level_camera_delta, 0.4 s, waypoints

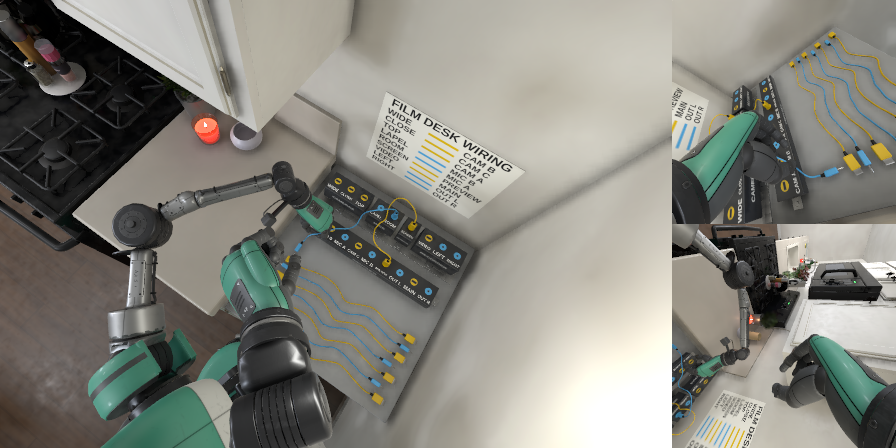R -36 445 123, 38 67 64, -85 -1 52, 10, tips 15 29 125, 15 65 125, 6 44 74, -10 40 66, -21 39 60. L 14 899 317, -5 100 -1, -89 -4 46, 10, tips 15 -29 125, 15 -65 125, 7 -43 74, -10 -41 66, -22 -39 60. Base. Camera 1028, 8 93 36, 100 -8 0

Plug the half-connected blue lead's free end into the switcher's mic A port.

R500500500500500500499t500500500i499500500m500500499r500500500l500500500 L456569493466508515501t500500500i500500500m500500500r500500499l500500500 B500500500
